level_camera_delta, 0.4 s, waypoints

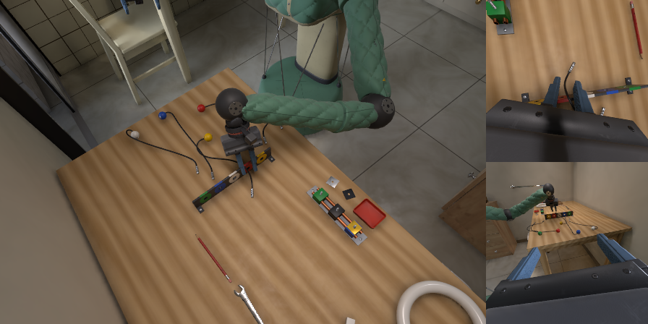R -458 694 1117, 35 15 -92, -91 -18 -38, 110. L -64 820 455, 15 86 -48, -96 0 -29, 26. Camera 1642, -9 86 50, 100 10 0

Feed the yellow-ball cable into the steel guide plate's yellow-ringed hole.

R500500500500500500500 L504550480501508501500
